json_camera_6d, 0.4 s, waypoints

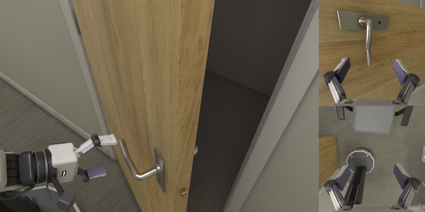R -503 436 79, 2 69 73, -77 48 -43, 96. L -116 118 572, 82 -3 58, -34 78 52, 96. Camera 1521, -3 -69 -73
{"right": {"position": [-0.503, 0.436, 0.079], "rotation": [0.643, 0.545, -0.538, -0.765, 0.480, -0.429], "gripper": 0.096}, "left": {"position": [-0.116, 0.118, 0.572], "rotation": [0.463, 0.625, -0.628, -0.344, 0.780, 0.523], "gripper": 0.096}}

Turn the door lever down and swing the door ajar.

{"right": {"position": [-0.504, 0.436, 0.079], "rotation": [0.643, 0.543, -0.540, -0.765, 0.481, -0.427], "gripper": 0.096}, "left": {"position": [-0.155, 0.129, 0.555], "rotation": [0.464, 0.631, -0.622, -0.490, 0.768, 0.413], "gripper": 0.096}}
